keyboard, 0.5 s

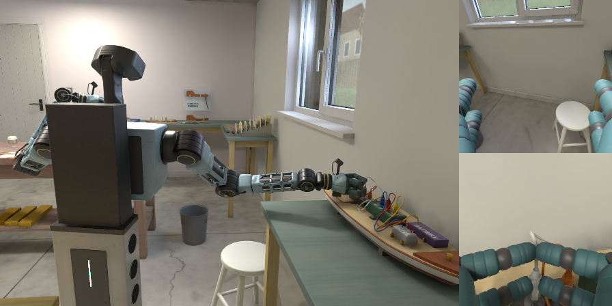R 512 346 1053, 99 2 -15, -15 -2 -99, 0, tips 19 -6 108, 19 7 108, -19 10 110, -19 -10 110. L -509 106 1398, 88 23 42, 41 10 -91, 112, tips 19 66 131, 19 -66 131, -19 -66 131, -19 66 131. Camera 476, 0 22 98, 100 -2 0

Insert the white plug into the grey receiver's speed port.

R> f2
